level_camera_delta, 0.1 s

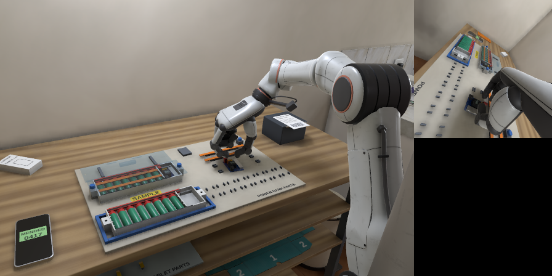R 97 503 881, -3 100 -1, -97 -4 -23, 5, tips 24 48 155, 25 85 157, 9 62 106, -14 57 94, -30 56 84. Base. Camera 1360, 2 45 89, 100 -4 0

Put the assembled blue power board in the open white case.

R502507493500500500499t500500500i500500500m499500500r500500501l501500500 B500500500
